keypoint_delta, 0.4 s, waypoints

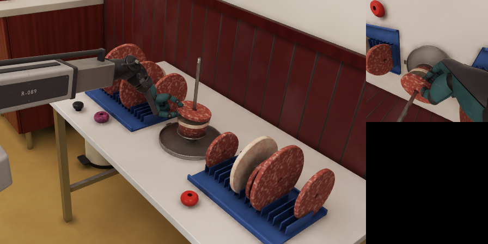R 42 745 1326, 98 16 11, -14 98 -14, 13, tips 14 35 121, 23 64 122, 5 62 123, -8 29 64, -18 31 57. Base. Camera 886, 4 52 86, 100 -7 0

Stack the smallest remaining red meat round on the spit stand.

R482503498502500501495524498t501493501i500508500m500507500r500500505l500501505 B500500500
